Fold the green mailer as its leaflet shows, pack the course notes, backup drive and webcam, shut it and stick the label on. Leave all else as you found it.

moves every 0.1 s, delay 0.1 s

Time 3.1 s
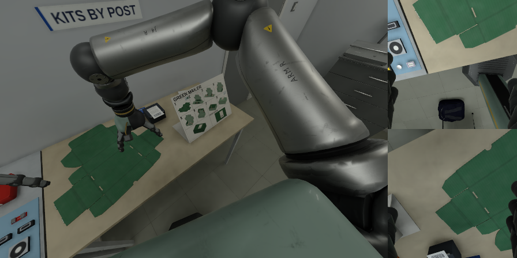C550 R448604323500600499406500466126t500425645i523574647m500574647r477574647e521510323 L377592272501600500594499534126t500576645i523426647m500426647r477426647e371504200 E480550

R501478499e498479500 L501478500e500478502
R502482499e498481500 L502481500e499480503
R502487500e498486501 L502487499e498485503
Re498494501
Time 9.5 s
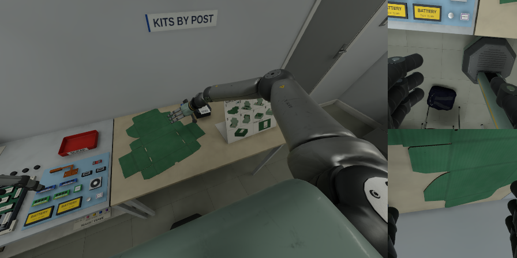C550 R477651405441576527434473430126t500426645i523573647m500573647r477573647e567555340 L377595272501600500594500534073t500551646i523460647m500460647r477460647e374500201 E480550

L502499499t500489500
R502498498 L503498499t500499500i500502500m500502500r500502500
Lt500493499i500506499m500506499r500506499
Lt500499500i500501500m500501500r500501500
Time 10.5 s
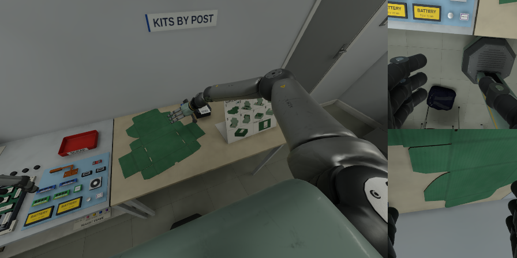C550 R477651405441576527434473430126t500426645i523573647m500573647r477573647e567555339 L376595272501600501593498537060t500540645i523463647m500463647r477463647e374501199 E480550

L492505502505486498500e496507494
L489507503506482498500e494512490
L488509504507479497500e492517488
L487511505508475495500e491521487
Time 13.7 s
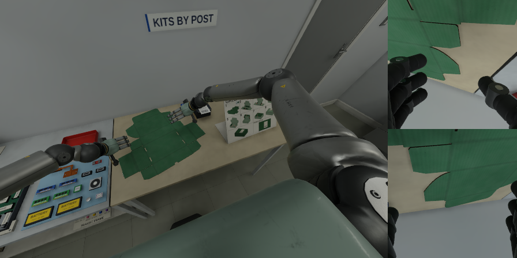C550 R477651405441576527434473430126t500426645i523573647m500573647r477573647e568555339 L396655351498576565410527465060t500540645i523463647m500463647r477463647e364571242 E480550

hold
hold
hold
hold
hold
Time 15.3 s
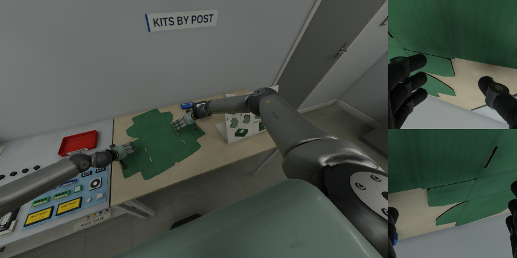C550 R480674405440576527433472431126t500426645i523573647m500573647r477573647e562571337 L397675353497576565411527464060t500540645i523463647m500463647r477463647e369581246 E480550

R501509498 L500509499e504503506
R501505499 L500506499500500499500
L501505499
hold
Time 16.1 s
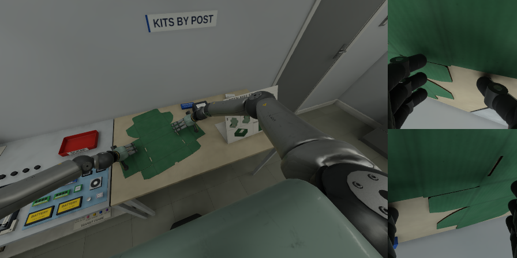C550 R482675403442577527432473432126t500424645i523573647m500573647r477573647e563572337 L398676351498576565411528465058t500538645i523463647m500463647r477463647e370581247 E480550

R518499467493503497500e523486500 L512500477495503497500
R517499465492503497500t500501500e523493498 L511500475493504496500
R516499465492504497500e522495497 L509500476493504495500
R515500466492504496500 L508500476493504495500
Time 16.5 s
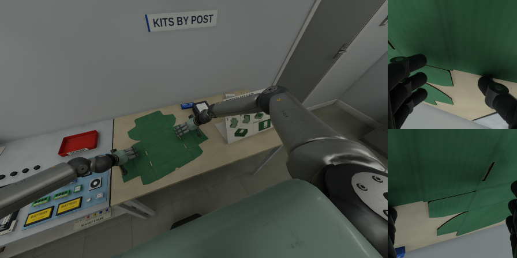C550 R487675391446581523428470437126t500424645i523573647m500573647r477573647e573567337 L401675343504581559410529467059t500540645i523463647m500463647r477463647e367579243 E480550

R515500466491504496500t500501500 L509500476492504495500
R515500466491504496500 L509500477492504495500t500503500
R516500466492504496500 L509500477492504495500
R516500466492504497500t500502501 L509500476492504495500
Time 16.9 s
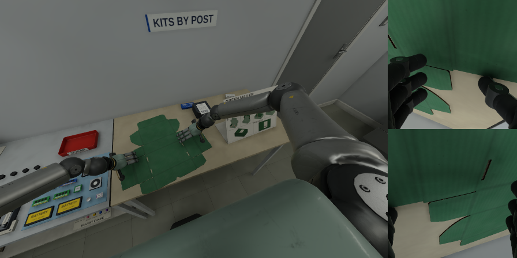C550 R494674377453586517423469444126t500425645i523573647m500573647r477573647e581563335 L405675334513586550410531469060t500540645i523463647m500463647r477463647e365576240 E480550

R515500466491504497500e512494497 L509501477492504496500
R515501466491504497500e510495497 L510501477492504496500e498495500
R515501466491505497500e511496496 L510501476492504496500t500501500e499494502
R516501466491505497500e511498496 L510501476492504496500
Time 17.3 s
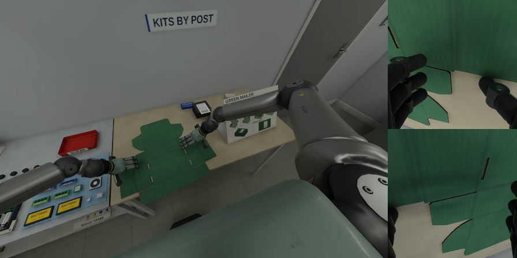C550 R500674364458590511418467452126t500426645i523573647m500573647r477573647e586561334 L409675325520590539410532471060t500541645i523463647m500463647r477463647e364574239 E480550

R516501465491504497500e511497496 L511501477492504496500
R516501465491504498500 L510501477492504496500
R516501465491504498500 L510500477492504497500
R515502467492504497500 L510500477492504497500
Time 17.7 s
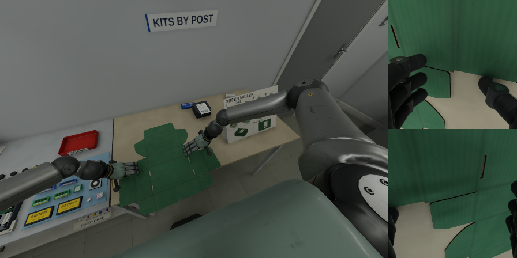C550 R506673350462593503414466461126t500426645i523573647m500573647r477573647e592560332 L413675316526592528410533473060t500540645i523463647m500463647r477463647e363572239 E480550

R509502479 L506500485
R504501491497501500500 L502500494498500499500t500501501
L501501498499500499500
Rt500501500
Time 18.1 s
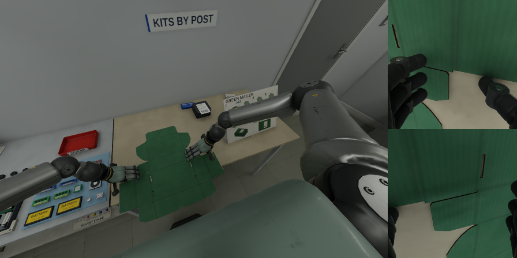C550 R508673345464593500413467464126t500426645i523573647m500573647r477573647e593560331 L415675312528593523410534473060t500540645i523463647m500463647r477463647e363572238 E480550

Rt500499500 L501501499
R501499499t500499500 L501498500
R501487501t500499500 L500487502t500501500
R500475503t500501500 L499475504t500499500
R499479502t500501500 L499479503
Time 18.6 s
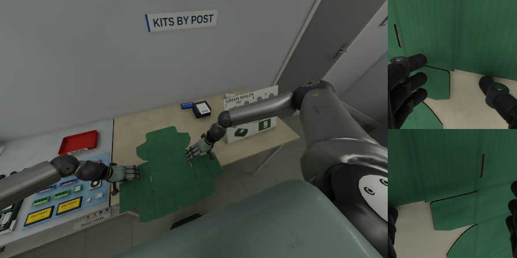C550 R508668346464593499413466464126t500425645i523573647m500573647r477573647e595557330 L415670313529593523410534473061t500541646i523463647m500463647r477463647e363570238 E480550

hold
Rt500499500 L500499499
hold
hold
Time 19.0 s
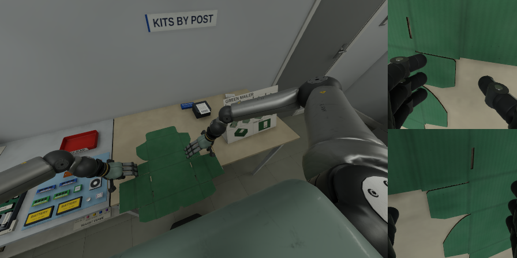C550 R508666346464593499413466464126t500425645i523573647m500573647r477573647e595556330 L414668313529593523410534473060t500540646i523463647m500463647r477463647e362569238 E480550

hold
B496499500
B484498500
B468497500
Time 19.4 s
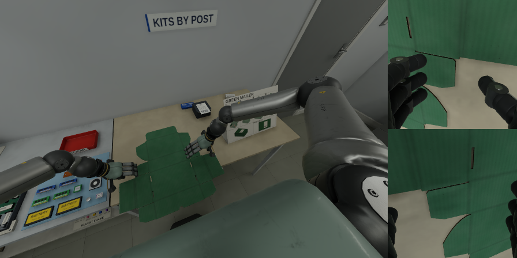C550 R508667345464593499413466464126t500425645i523573647m500573647r477573647e596556328 L415668313529593523410534473060t500540646i523463647m500463647r477463647e363569235 E480550

B455496500
B451496500
B456496500
B469497500
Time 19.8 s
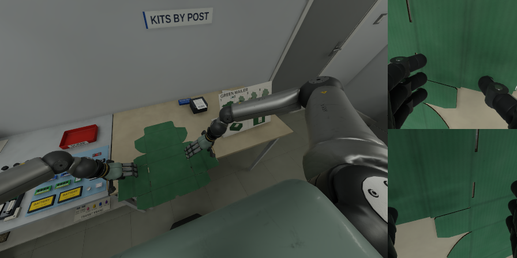C550 R508666346463593500413466464126t500425645i523573647m500573647r477573647e596556329 L414667313528593523410534473060t500540646i523463647m500463647r477463647e363569236 E480550

B487499501
hold
hold
hold
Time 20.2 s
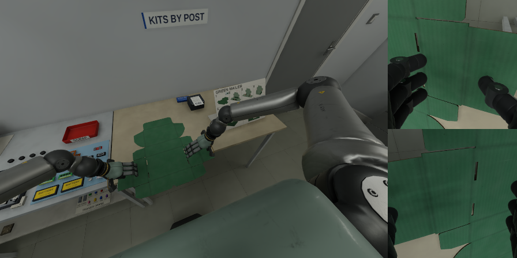C550 R508667346464593499413466464126t500425645i523573647m500573647r477573647e595556330 L414668314529593523410534473060t500540646i523463647m500463647r477463647e363569237 E480550

hold
hold
hold
hold
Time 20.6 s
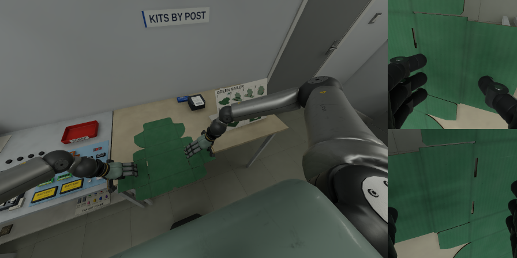C550 R508666346463593499413466464126t500425645i523573647m500573647r477573647e595556331 L414667313529593523410534473060t500540646i523463647m500463647r477463647e362569238 E480550

hold
hold
R495497496502493499500 L498497504501501497500
R490494492504486497500 L497495508503503495500
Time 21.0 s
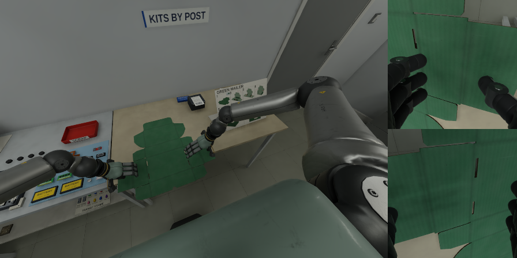C550 R507666345464593499415467460126t500425645i523573647m500573647r477573647e594556331 L414667314530592523411536473060t500540646i523463647m500463647r477463647e362569237 E480550

R486495491504483496500 L495496511504504494500
R485498491504482496500 L494499512504504493500
R486499492504482496500 L494500513504503492500
R486499492505482496500 L495500513504503493500
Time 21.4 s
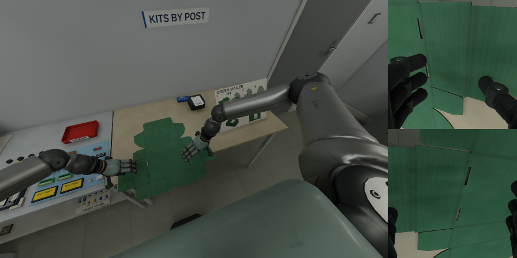C550 R501665342470595496426474437126t500425645i523573647m500573647r477573647e585554335 L412667320541587526414546481060t500540646i523463647m500463647r477463647e363570237 E480550

R486499491505482496500e471493509 L496499513504504493500
R486499491504482496500e470491508 L496500512504504493500
R487499491504482496500 L495500513504503493500
R487500491504482496500 L495501512504503493500
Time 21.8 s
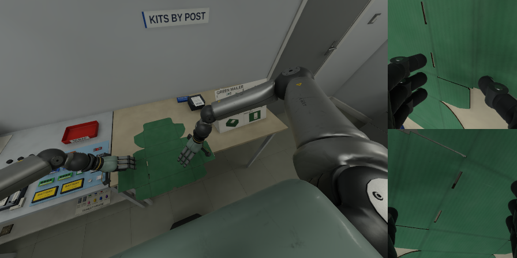C550 R495665339476597495443482420126t500425645i523573647m500573647r477573647e573551338 L410667325550582528417555488060t500540646i523463647m500463647r477463647e364572239 E480550

R486499492505482496500 L495499513504504493500
R486499492505482496500 L495500513504504493500
R487499491504482496500 L496500513504504493500
R487499491504483496500 L496500513504503493500
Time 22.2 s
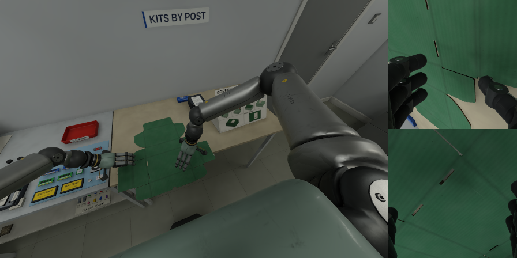C550 R489665335483599496466491406126t500425645i523573647m500573647r477573647e561549340 L408667331560574530423564496060t500540646i523463647m500463647r477463647e366574244 E480550

R487499491504483497500 L496500513504503493500
R486499491504482497500 L495500513504504493500
R487500491505482496500e467494498 L496501513503504493500
R487499491505482496500e468493497 L496501513503503493500
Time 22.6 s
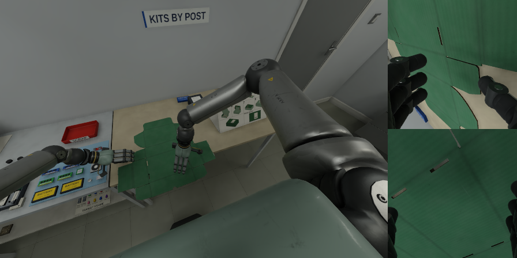C550 R483665331490600499495499400126t500425645i523573647m500573647r477573647e549547340 L405667338571564530432573505060t500540646i523463647m500463647r477463647e370577251 E480550

R486499491504482496500e473498497 L496501512504503493500
R486499491504482496500e477506497 L496500513504504493500
R487501490505483496500e476507496 L497500513504504493500
R484503490505484497500e472504494 L497500514504503493500
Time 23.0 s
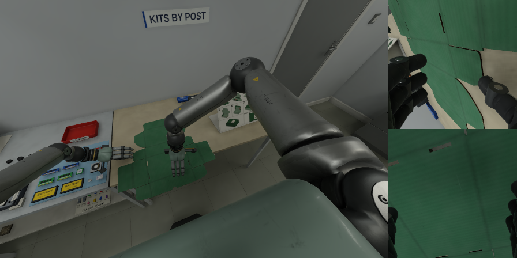C550 R477665328495600503519504402126t500425645i523573647m500573647r477573647e538548339 L403667343578555529440579512060t500540646i523463647m500463647r477463647e379581262 E480550

R473510487505487498500e461508490 L496501513504503493500
R466517485505493499500 L496500512504503493500
R476512488503497500500
R492504495 L502498500
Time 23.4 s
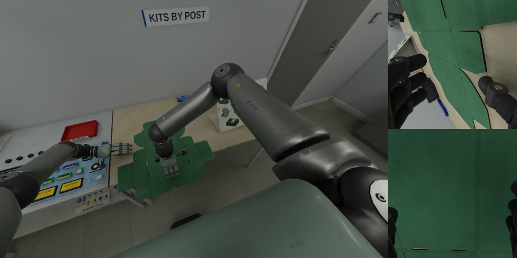C550 R465670323497600509534510407126t500425645i523573647m500573647r477573647e523551334 L401667349585545528449584519060t500540646i523463647m500463647r477463647e392588272 E480550

hold
hold
hold
hold
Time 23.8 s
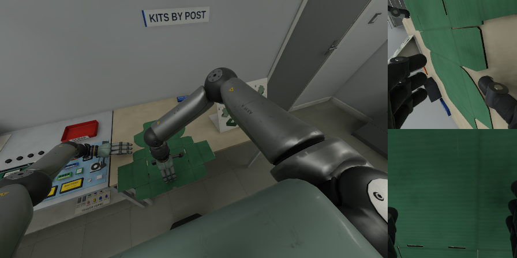C550 R464670322497599509535510407126t500425645i523573647m500573647r477573647e522551334 L401666349585545528449584519060t500540646i523463647m500463647r477463647e392588272 E480550

hold
L502498497
hold
hold
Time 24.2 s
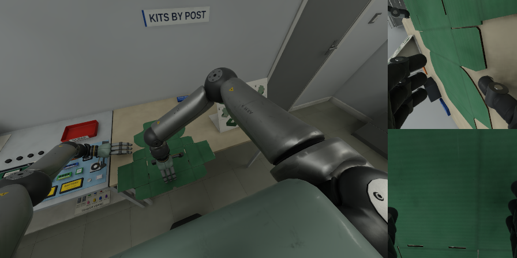C550 R464670322497600509535510407126t500425645i523573647m500573647r477573647e523551334 L401667349585545528449584519060t500540646i523463647m500463647r477463647e391588271 E480550

hold
R500508500502500501500
R499516500504501502500
R500515498507501503500
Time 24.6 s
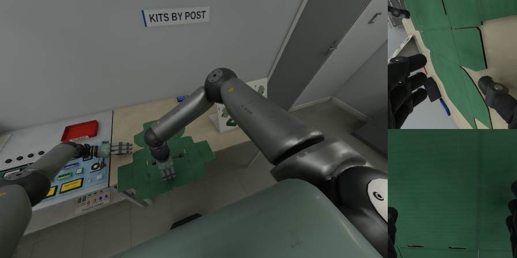C550 R464673323496599511534512407126t500425645i523573647m500573647r477573647e522554333 L401666349585545528449584519060t500540646i523463647m500463647r477463647e391588272 E480550

R502510497511500504500
R503509495512500504500
R502508496511500504500 L505498499
R502504498507500503500e498511497 L517498504
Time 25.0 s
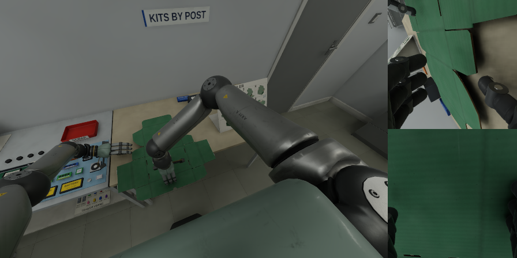C550 R464677322491596526533527409126t500425645i523573647m500573647r477573647e518558332 L401667349585545528449584519060t500540646i523463647m500463647r477463647e391588272 E480550

L532499509
L539500511
L539501511
L537500511500501500500
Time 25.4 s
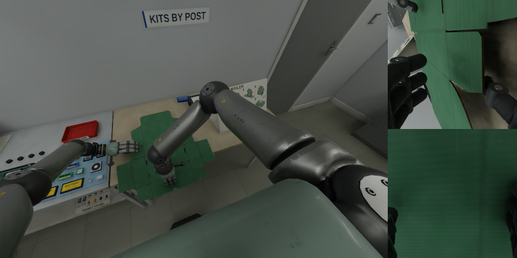C550 R464679322489595530532531411126t500425645i523573647m500573647r477573647e519560332 L414668353585545528449584519060t500540646i523463647m500463647r477463647e392588272 E480550

R500500500499500500500 L535500511
R500500501493499497500e509503504 L523499505502501501500
R500500502487500495500 L510497499503501501500t500500499
R500500503483500494500 L501497496504501502500
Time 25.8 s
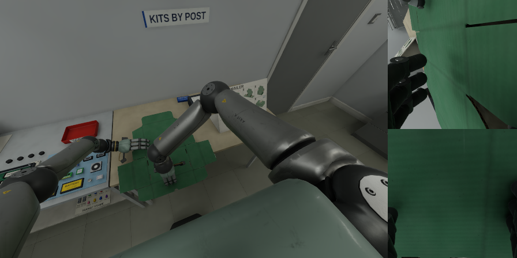C550 R464679322492597522533524409126t500425645i523573647m500573647r477573647e521561333 L425669357585545527449583521060t500540646i523463647m500463647r477463647e393588273 E480550

R499499503482500494500 L501497496504501502500
R499500504482500494500 L501496496504501501500
R500502503483500494500t500501500 L502496496505501501500t500498500
R501503502489500496500 L503493494509503503500
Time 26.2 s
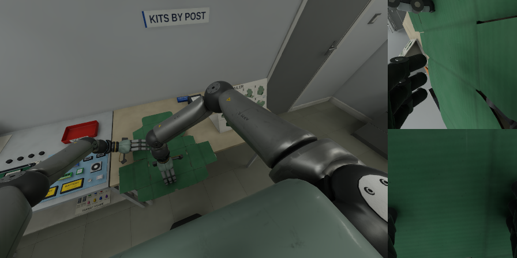C550 R463679323500600498534498406126t500424645i523573647m500573647r477573647e522562333 L425668356584545529448581527063t500543645i523463647m500463647r477463647e390588270 E480550

L503490491513504505500t500494500
Rt500502501 L503488489515505506500
Rt500503501 L504489488516505507500t500492500
L504491488516505507500t500491500
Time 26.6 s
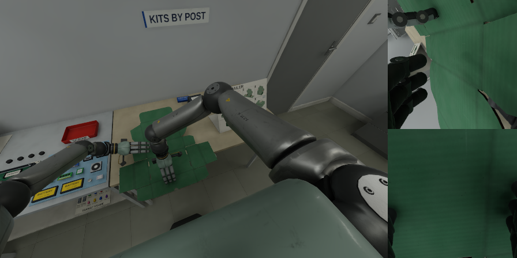C550 R463678324502600493534493406126t500424644i523573647m500573647r477573647e522562333 L426665352583545532444570545064t500544645i523463647m500463647r477463647e380586261 E480550

L504493488515506506500t500491499
L504495489515506506500t500491499
Rt500504502 L504496489515506507500t500491499
L504497488515507507500
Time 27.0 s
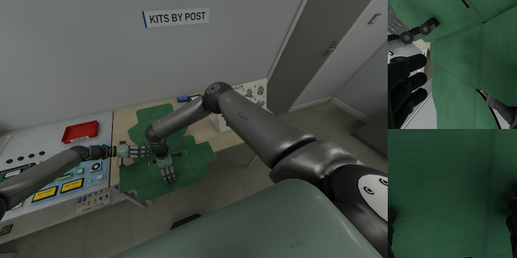C550 R463679324502600494534493406126t500424644i523573647m500573647r477573647e522562333 L428663348582545536443552564061t500541645i523463647m500463647r477463647e375584254 E480550

L504497488515507507500t500492499e492493491
L504497487515506507500e491493489
Rt500504502 L504498486515505506500e492496487
L504500485515504506500t500493499
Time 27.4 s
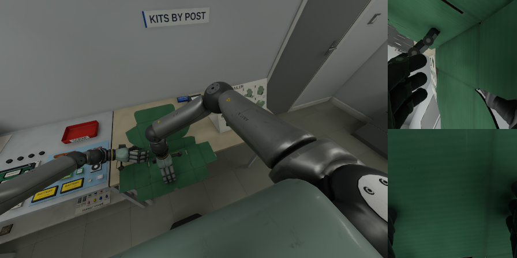C550 R463678324502600494534494406126t500425645i523573647m500573647r477573647e522562333 L429662342580545539446527580059t500539645i523463647m500463647r477463647e371581249 E480550

Rt500504502 L505502483515504507500
Rt500504502 L506503480515504507500
L507503479514504506500
Rt500505502 L505502485509502503500t500495500
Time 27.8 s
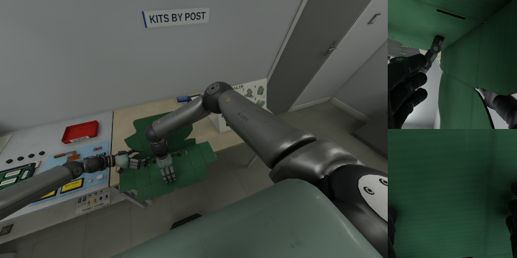C550 R463678324502600494534494406126t500425645i523573647m500573647r477573647e522562333 L431663336579543544449505586058t500538645i523463647m500463647r477463647e368581242 E480550

hold
hold
Lt500496500
Rt500504501i500499500m500499500r500499500 L499503502499501501500t500497500i500499500m500499500r500499500
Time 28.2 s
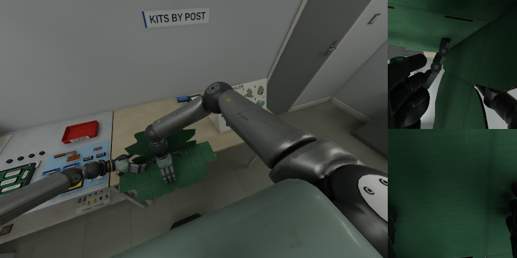C550 R463678324502600494534494406126t500425645i523573647m500573647r477573647e522562333 L431663334578542546450499587057t500537645i523463647m500463647r477463647e367581241 E480550

Rt500506500i500495500m500495500r500495500 L491507519495504504500t500502500i500496500m500496500r500496500
Rt500509500i500492500m500492500r500492500 L482512536491508508500t500507500i500492500m500492500r500492500
Rt500513501i500490500m500490500r500490500 L475516536492509512500t500513500i500490500m500490500r500490500
R503502498t500515501i500490499m500490499r500490499 L469518524493507513500t500517500i500488500m500488500r500488500
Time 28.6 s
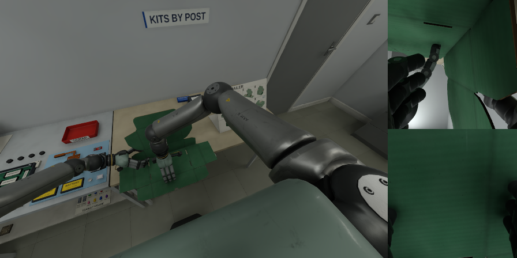C550 R463678324502600494534493406122t500426643i523565647m500565647r477565647e522562333 L424668345577553534458503591069t500543645i523456647m500456647r477456647e374580257 E480550

R504488494502500500500t500515502i500490499m500490499r500490499 L458511504495505512500t500517499i500490500m500490500r500490500
R505473490508500502500t500515502i500490499m500490499r500490499 L454501487497503510500t500510500
R506471484512500504500t500510501i500489500m500489500r500489500 L461491473497503511500t500504500
R510481477513500504500t500507500i500489500m500489500r500489500 L478484466497503512500
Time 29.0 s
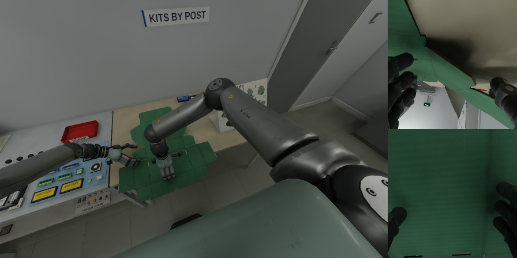C550 R465670321499600505534505406095t500440645i523552646m500552646r477552646e525556334 L406670341570567526463502593092t500557645i523447647m500447647r477447647e374572259 E480550

R511488474513500505500t500507500i500488500m500488500r500488500 L504481469496503513500t500499500
R512490474514500505500t500508500i500488500m500488500r500488500 L528482474495503513500e490469491
R512492474514500505500t500510500i500488500m500488500r500488500 L545488485493502510500e501479507
R512493474514500505500t500511500i500495500m500495500r500495500 L553493495493501508500e510488519
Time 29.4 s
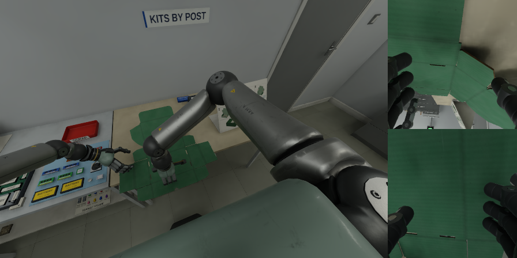C550 R468666312492597522533524409076t500447645i523540646m500540646r477540646e521554333 L412664331559579520466502594091t500556645i523446647m500446647r477446647e368560255 E480550

R511493473514500505500t500511500i500495500m500495500r500495500e463499482 L557495499493501507500
R511496474513500505500t500510500i500497500m500497500r500497500e456498475 L555497499493500506500
R509511477510500504500t500510500 L545510499494500505500
R507524483506500502500t500502500 L532522499496500503500
